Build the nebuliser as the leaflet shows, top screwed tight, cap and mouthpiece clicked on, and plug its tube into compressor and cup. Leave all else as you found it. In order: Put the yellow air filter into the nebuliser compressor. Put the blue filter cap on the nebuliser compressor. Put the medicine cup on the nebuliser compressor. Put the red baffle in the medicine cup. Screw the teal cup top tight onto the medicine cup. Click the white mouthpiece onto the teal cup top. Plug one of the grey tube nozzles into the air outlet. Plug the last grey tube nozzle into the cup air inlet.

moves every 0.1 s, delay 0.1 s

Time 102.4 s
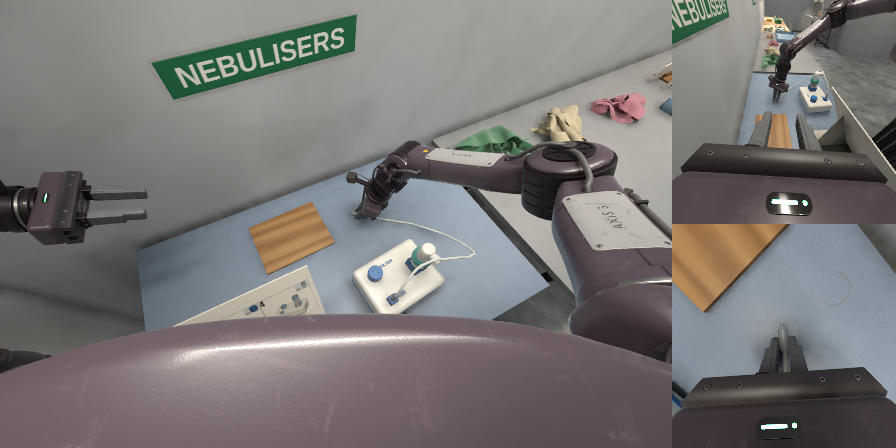C561 R518681360468594506519500598013e580572308 L417596315589534530532500405034e375523225

hold
hold
R501487499 L512504499501501501466
R501472499 L526509500502502502500
R504459498499501501500 L539515502503502502500
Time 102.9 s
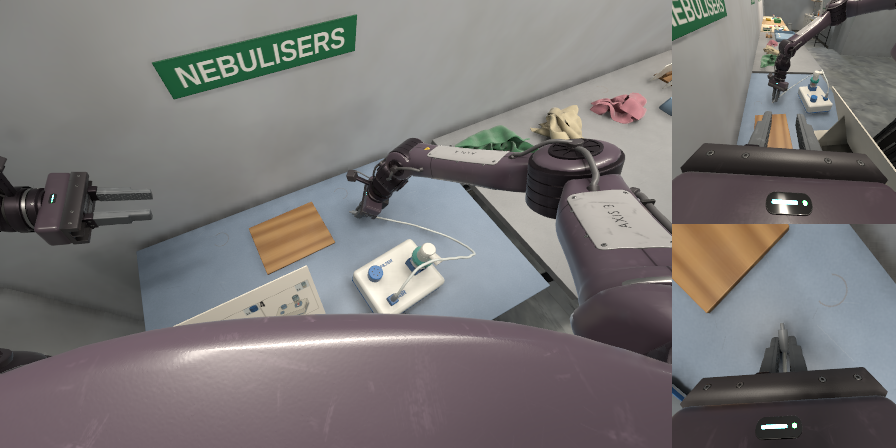C561 R518677360468594507519500598012e582571308 L420597315589535529531501405034e375523226

R509453496499503502500e522474498 L548519502504503503500
R517450493498506503500 L554521502504504504500
R526451489496510505500 L557522502504504504500
R536454486495514507500 L558523502504504504500
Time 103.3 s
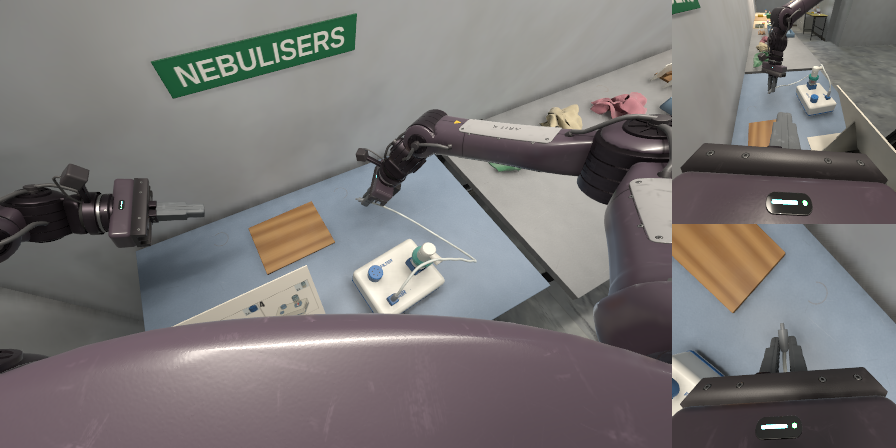C561 R523656358465593507526502597012e593560306 L441605317589537526525508404000e372529231

R542458483494516508500 L558524502504505505500
R545461482492517509500 L558523502503506505500
R545462482492517509500e537488461 L557523502502507506500
R545465479492517509500e533488457 L556524502502508507500e513569533
